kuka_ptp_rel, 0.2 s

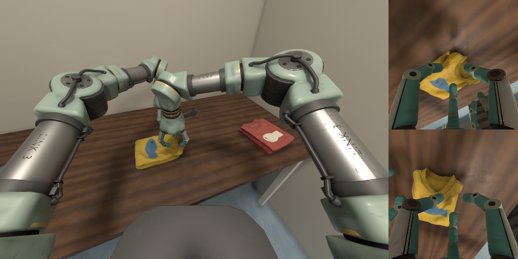R joints 111 1 -105 88 -101 87 55, 489 82 909, 13 5 -99, -99 -5 -13, 43, tips 0 -30 147, 26 15 147, -26 15 147. L joints 104 12 -111 48 -97 111 -83, 619 129 910, -13 -6 -99, 18 -98 4, 48, tips 0 32 147, 28 -16 147, -28 -16 146. Torso joints 247. Base. Head 0 40. Camera 112 1 1292, 76 0 -65, 0 -100 0

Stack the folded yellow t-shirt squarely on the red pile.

R: PTP_REL {A1 -0.45, A2 -0.07, A3 0.30, A4 0.41, A5 -0.92, A6 0.00, A7 8.48}
R: GRIP(43.6)
L: PTP_REL {A1 -0.15, A2 0.07, A3 -0.31, A4 -0.08, A5 0.10, A6 0.13, A7 -4.04}
L: GRIP(47.6)
